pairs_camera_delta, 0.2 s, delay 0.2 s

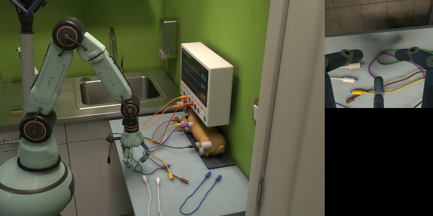R -121 221 1483, 1 91 42, 35 -40 85, 60, tips 0 -38 139, 33 19 140, -33 19 139. Camera 887, -1 -90 -43

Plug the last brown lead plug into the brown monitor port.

position x=-7 y=-40 z=+7 rotation rx=+0.1 ry=-0.1 rz=+0.2 grip=+1 thumb thumb_x=+0 thumb_y=+0 thumb_z=+0 index index_x=+0 index_y=+0 index_z=+0 middle middle_x=+0 middle_y=+1 middle_z=+0
